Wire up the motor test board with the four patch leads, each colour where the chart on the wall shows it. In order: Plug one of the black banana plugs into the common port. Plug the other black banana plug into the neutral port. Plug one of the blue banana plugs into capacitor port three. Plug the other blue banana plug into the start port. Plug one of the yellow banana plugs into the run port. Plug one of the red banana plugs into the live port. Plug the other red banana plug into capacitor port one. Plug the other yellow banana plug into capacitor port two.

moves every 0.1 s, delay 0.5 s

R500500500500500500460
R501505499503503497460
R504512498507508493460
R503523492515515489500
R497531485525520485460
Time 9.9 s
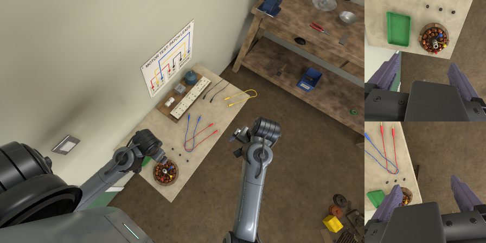C569 R562677292500600500578500438094e539643207 L468688285500600500578500438094e401640225 E539568

R485535469531522489460
R474533453534520497465
R470525445531517505500e486493402
R473516443526513511500e477483409
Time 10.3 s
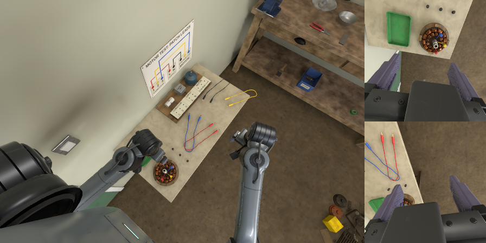C568 R563681292508599508572500431083e540644203 L468688285500600500578500438094e401640225 E539569

R480510446522510515500e480474418
R484507448517507520500e494467430
R488506451512505524500e511465444
R492508455506502526500
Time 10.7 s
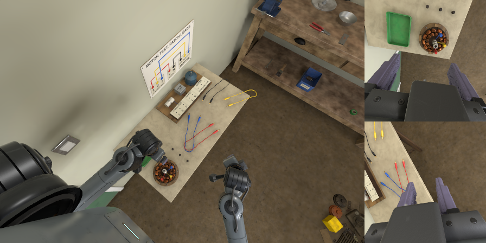C569 R555696276527585545548528417033e545648168 L468688285500600500578500438094e402640224 E539568

R494511456499500529500
R495514454492500532500
R496516450486501534500
R496514446480504535500
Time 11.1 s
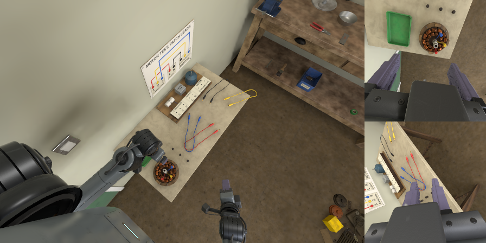C569 R546700252514574566524562425026e538638132 L468688285500600500578500438094e402640224 E539568

R495508446475506535500e534486505
R494501449474508534500e529490508
R495496458476508528500
R496495471483505519500
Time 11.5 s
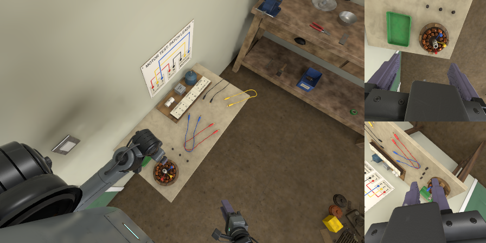C569 R543705231480576562492562422026e550624118 L468688285500600500578500438094e401640224 E539568

R498496485490503511500
R500499494495501505500
hold
hold
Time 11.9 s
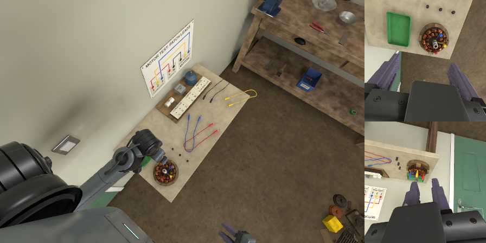C569 R540707208446574539461518410026e564618119 L469688285500600500578500438094e401640225 E539568

hold
B501499501
B503497505
B507493511
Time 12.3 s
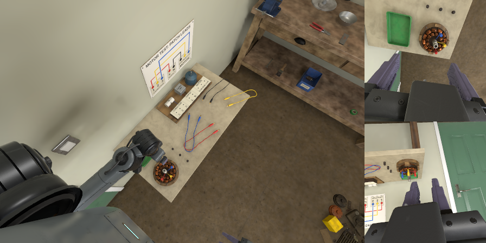C569 R539705202436570532455500411026e568617120 L468688285500600500578500438094e401640225 E539568

B511489518
B516485525
B520482532
B524478538
B528475543
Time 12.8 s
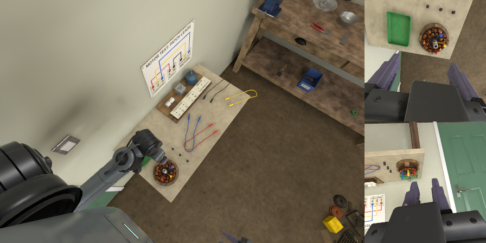C569 R539706202436570531456500410026e568617120 L468688285500600500578500438094e401640225 E539569

B531472549
B535469554
B538466559
B541464563
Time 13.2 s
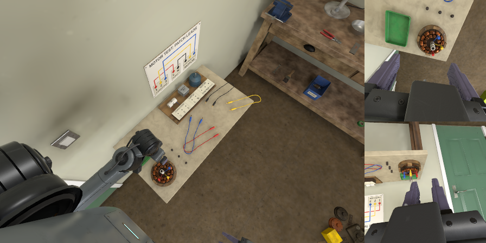C569 R539706202436571531456500410026e568617120 L468688285500600500578500438094e401640224 E539569

B544462567
B546460571
B548458574
B550457577
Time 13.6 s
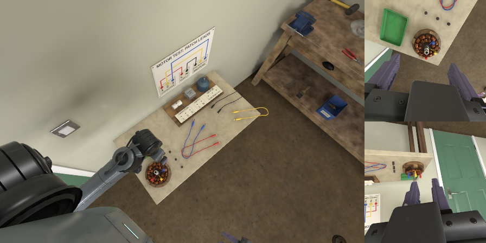C569 R539706202436571531456500410026e568617120 L468688285500600500578500438094e401640224 E539569

B552456579
B553455580
B554454582
B554454582
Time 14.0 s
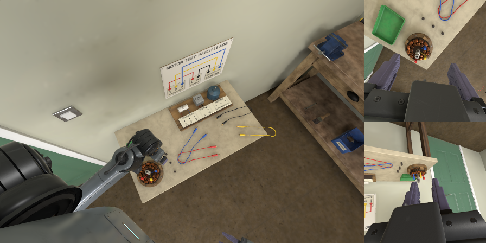C569 R539706202436571531456500410026e568617120 L468688285500600500578500438094e401640224 E539569

B553455581
B553455580
B552455580
B551456578
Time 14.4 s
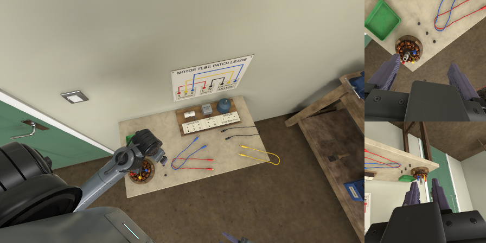C569 R539706202436571531456500410026e568617120 L468688285500600500578500438094e401640224 E539569

B550458576
B548460573
B545461570
B542463566
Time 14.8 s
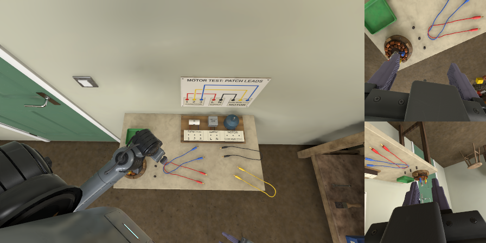C569 R539706202436570531456500410026e568617120 L468688285500600500578500438094e401640224 E539569

B540465561
B537467556
B533470551
B529473546
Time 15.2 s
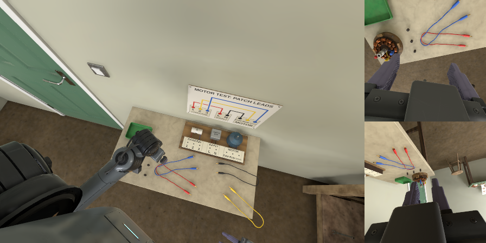C569 R540706202436571531456500410026e568617120 L469688285500600500578500438094e401640224 E539568

B525477541
B522480535
B518483528
B514487521
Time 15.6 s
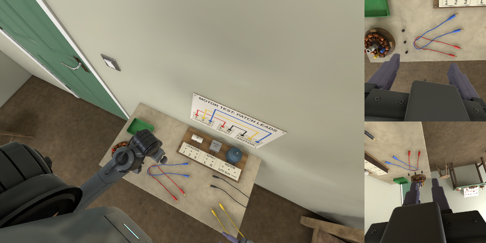C569 R539706202436571531456500410026e568617120 L469688285500600500578500438094e401640224 E539568

B509491515
B505495509
hold
hold
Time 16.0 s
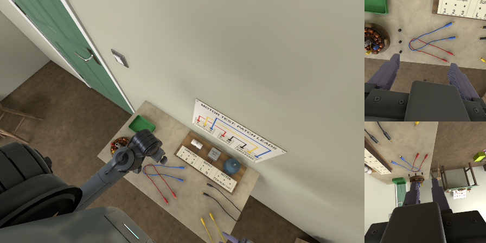C569 R539706202436571531456500410026e568617120 L468688285500600500578500438094e401640224 E539568

hold
hold
hold
L503504500503496498460
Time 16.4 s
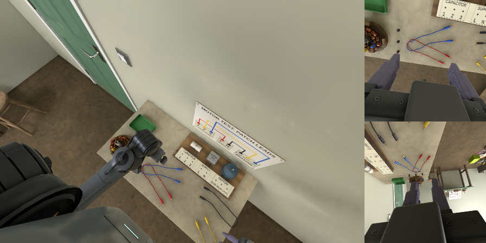C569 R540705202436571531456500410026e568617120 L469688285500600500578500438094e401640225 E539568

L505508500506491495460
L504511499508487492460
L504514498510483489500
L500515495510480485500
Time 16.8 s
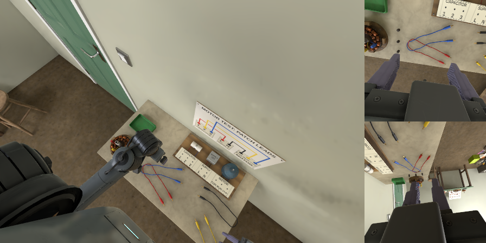C569 R539706202436571531456500410026e568617120 L468688285500600500578500438094e401640225 E539568

L493514492510479481460
L489511490507479480460e458465506
L487506492504482479500e469465486
L491501493500487479500e474468487
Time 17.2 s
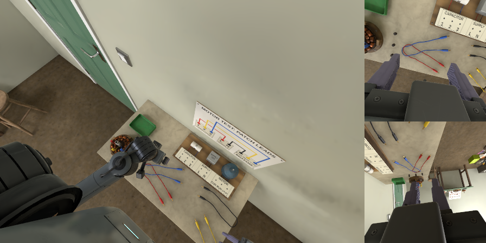C569 R539705202436571531456500410026e568617120 L470692285508599511587498451087e394637227 E539568

L496499492494492480500e477473502
L502499492489495481500e481480516
L505502490484498484500
L505505488480499488500
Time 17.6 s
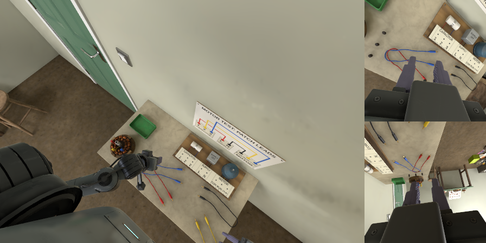C569 R539706202436570531456500410026e568617120 L467698282528592528595477479030e373625236 E539568

L501508488476499492500
L496512489473498497500
L490514491470497502500
L486514492467494506500
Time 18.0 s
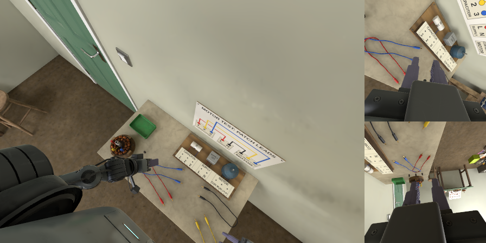C569 R539706202436571531456500410026e568617120 L466698278551583523586449495026e363613236 E539568

L482512494464491510500
L482507495464489513500
L485502497467489515500
L489499497474491513500
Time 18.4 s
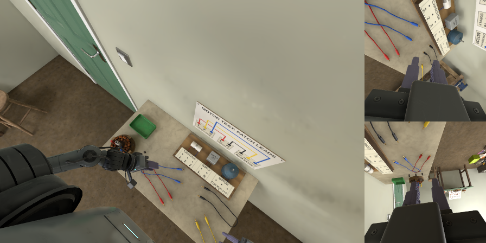C569 R539706202436571531456500410026e568617120 L466702273558581493580444519026e361613250 E539568

L493498499483494509500
L496498499490497505500
L499499500496499502500
hold
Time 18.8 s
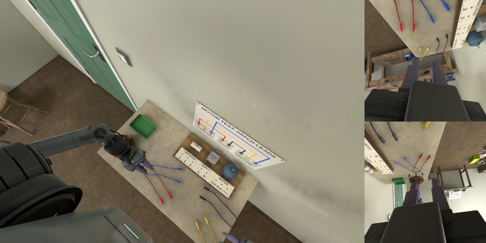C569 R539706202436571531456500410026e568617120 L458706270550576459581477554026e366618266 E539568

hold
R500502500 L500502500
R500508500e500508500 L500508500e499507502
R500516500e500517500 L500516500e499515502
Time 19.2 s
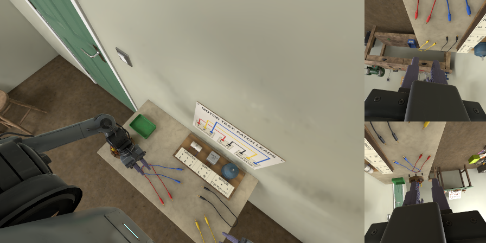C569 R539706202436571531456500410026e568617120 L456705269545571446577500564026e370621272 E539568

R500522500e500522500 L500522500e500521500
R500526500e499523502 L500526500e502523499
R500524500e499522502 L500524500e502522500
R500519500e500519500 L500519500e500519500
R500518500e500519500 L500519501e500519500
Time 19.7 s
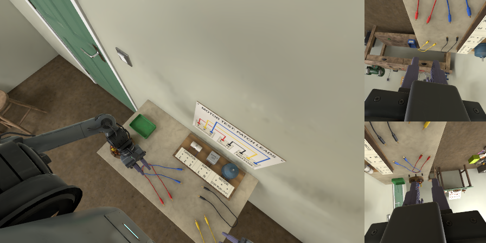C568 R539706202436571531456500410026e568617121 L456706269545571445577500564026e371621273 E539568

R500519500e500519500 L500519500e500519500
R500517500e501518499 L500516500e499518500
R500511500e502515497 L500511500e497515501
hold
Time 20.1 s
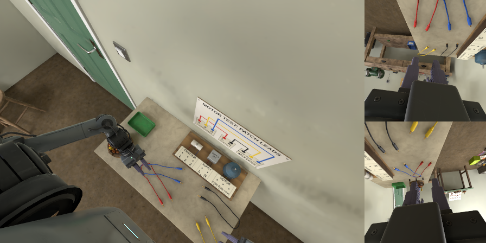C569 R539707202436570531456500410026e567618121 L455707269545571445577500564026e371621273 E539568

hold
hold
hold
R500501500
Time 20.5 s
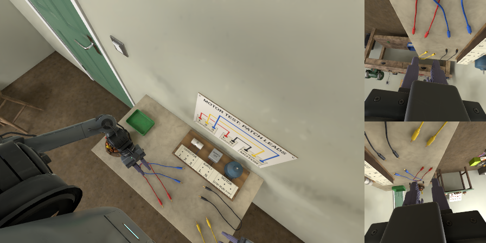C569 R539707202436570531456500410026e567618121 L455707269545571445577500564026e371621273 E539568

E496500
E477500
E446500
E414501
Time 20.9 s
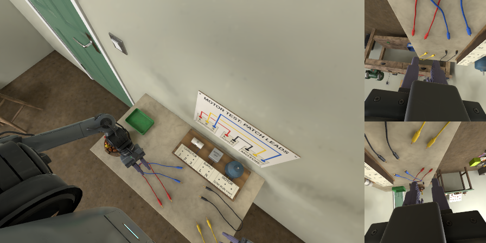C569 R539705202436571531456500410026e568617120 L456705269545571446577500564026e370620273 E539568

E392501
E388501
E404501
E435500
hold
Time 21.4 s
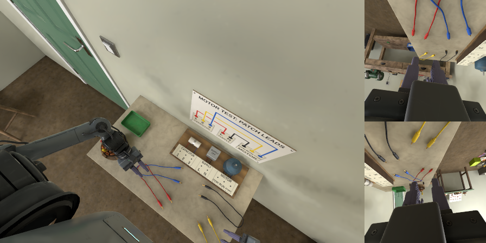C569 R542705206434571526464500407026e578617127 L453705265550571450571500570026e368620261 E533568

hold
hold
hold
hold
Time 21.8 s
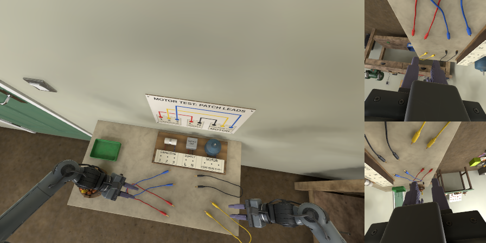C569 R551705229429571493510500400026e618617175 L445705242567571477532500595026e370620200 E507569

hold
R496504507500501500493
R491510515500502500500
R483519526500504500500
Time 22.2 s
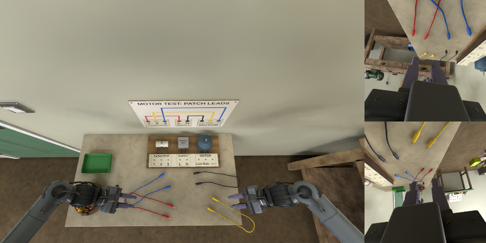C569 R552705235431571485521500402026e625617189 L445705235569571486521500598026e375620185 E500569

R477525535500505500500
R474528541500506500500
R474529543500507499500
R475529541500506499500
R477527538501505499500e466522527
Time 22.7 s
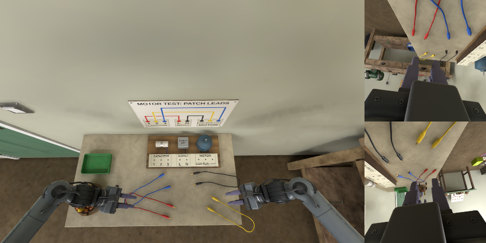C569 R549709240430570486519500402026e623620191 L445705235569571486521500598026e375620185 E500569

R483520529501505499500e470517517
R489513517e480510511
R495507508
hold
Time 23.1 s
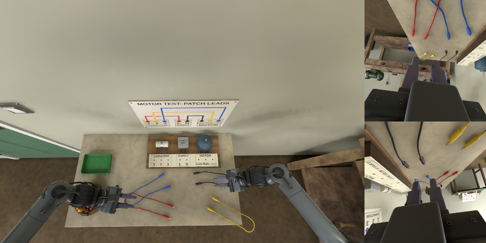C569 R537722258429570493510499400019e610634202 L445705235569571486521500598026e375620185 E500569

R501500500500501500500
hold
R500500500
R496503500
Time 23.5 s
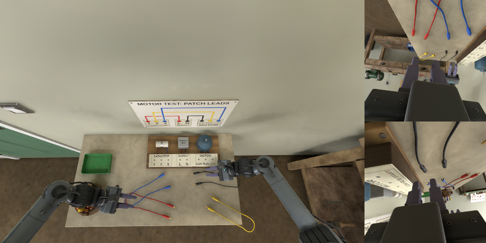C569 R530730269429571497505500400019e597641211 L445705235569571485521500598026e376620185 E500569

R491506499
R484511499
R479516499
R477518500
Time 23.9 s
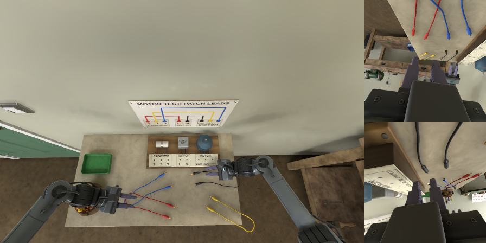C569 R530730270429571497504500400019e597642212 L445705235569571486521500598026e376620185 E500569

R480517500
R487515499
R494513500
R497509500
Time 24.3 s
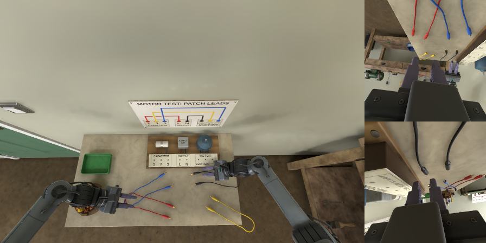C569 R525734269429571497504500400019e594643213 L445706235569571486521500598026e376620185 E500569

R499506500
hold
hold
R500501500500500500481
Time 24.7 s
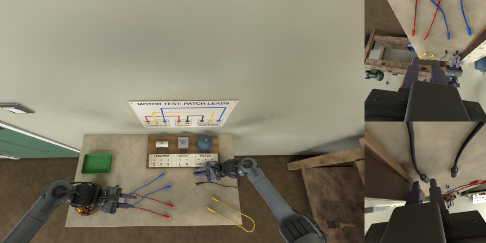C569 R518741269429570497504500400019e586645216 L445705235569571486521500598026e376620185 E500569

hold
hold
hold
hold
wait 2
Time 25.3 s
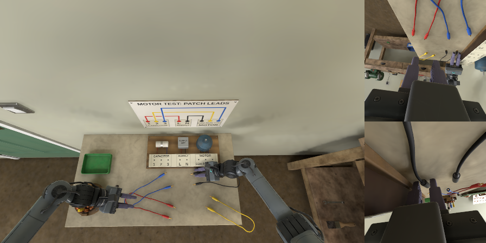C569 R517743269429570497504500400019e584646218 L445706235569571486521500598026e376620185 E500569

hold
R500494499501499498500
R500486499503497496500
R501476501507493494500
R502470501511490491500
R502473501515486486500
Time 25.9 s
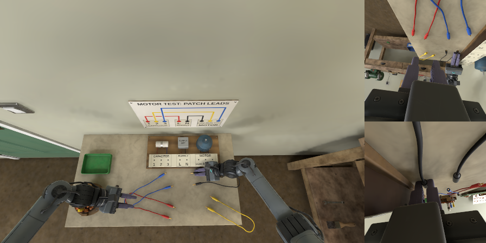C569 R517743269429570497504500400010e584646218 L445706235569571486521500598026e376621185 E500569

R502480502518483483500
R502484505520481481500e516493500
R503485505521479480500
R503485506521479479500
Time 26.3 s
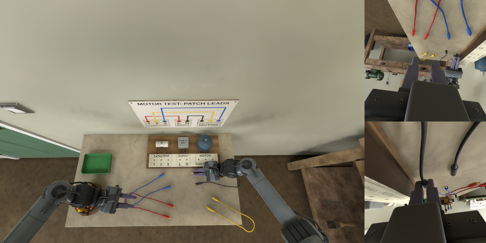C569 R518737269434575498510505401010e588645213 L445705235569571485521500598026e376620185 E500569

R502485506522480479500
R501484506522480480500
R502484506521481481500e518487526
R502485506518483483500e515486536
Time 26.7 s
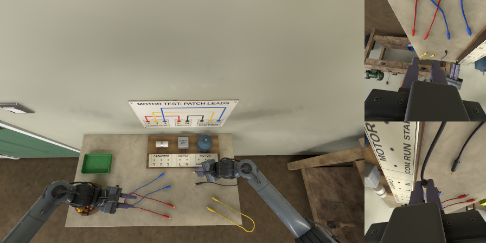C569 R519727270454589506538525411010e596642210 L445705235569571485521500598026e376620185 E500569

R502487506516485485500
R501489505515486485500e498489542
R501493507516485485500e486494540
R501498510517484484500e476499538
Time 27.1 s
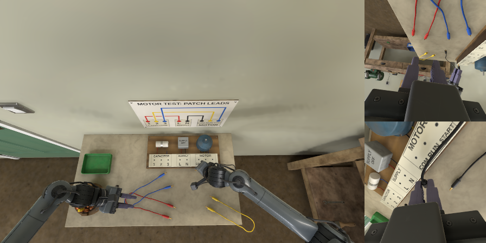C569 R519720273479594526572533439010e602639213 L445705235569571485521500598026e376620185 E500569

R501507514516485484500
R500518520516486485500
R499522519513489489500
R499520511507494494500
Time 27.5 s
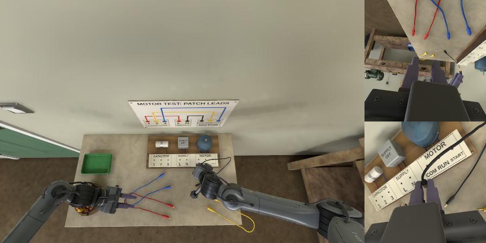C569 R520714275493588546591524468010e606633230 L445705235569571486521500598026e375620185 E500569

R500515504503497497500
R500510501
R500505500
R500502500
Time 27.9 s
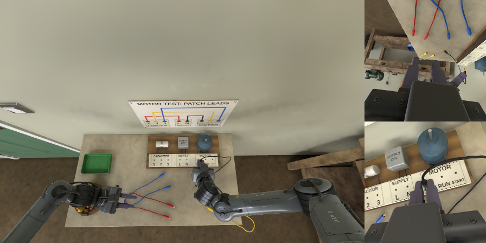C569 R521717282499575566600506495010e594633244 L445705235569571486521500598026e376620185 E500569

hold
hold
hold
hold
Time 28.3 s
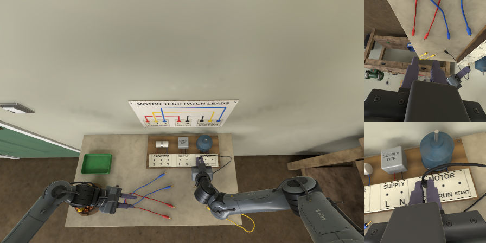C569 R521724285499570571600500501010e588636244 L445705235569571486521500598026e376620185 E500569

R500502500
R501503500
R500504500
R500504500
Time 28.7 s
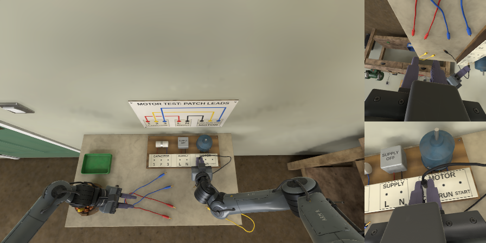C569 R521724285499570571600500501010e588636244 L445705235569571486521500598026e376620185 E500569

R500504500
R500504500
hold
hold
hold
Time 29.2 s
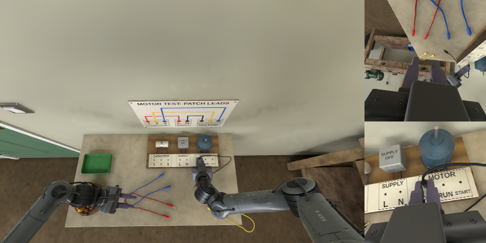C569 R521726285499570571600500501010e588636243 L445705235569571486521500598026e376620185 E500569

hold
hold
hold
R499501499
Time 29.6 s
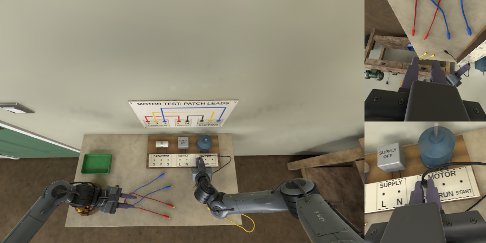C569 R521727285499570571600500501010e588637243 L445705235569571486521500598026e376620185 E500569

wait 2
R499503499
R499506499
R499507499
R499507499e498501501
R499508499
R499509499
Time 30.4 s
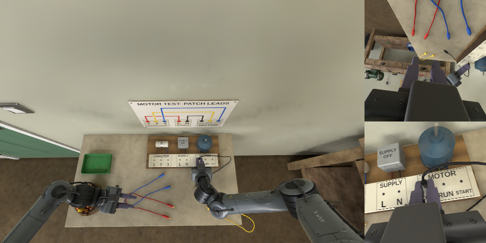C569 R521727285499570571600500501010e587637243 L445705235569571486521500598026e375620185 E500569

hold
hold
hold
R499502498498499500510
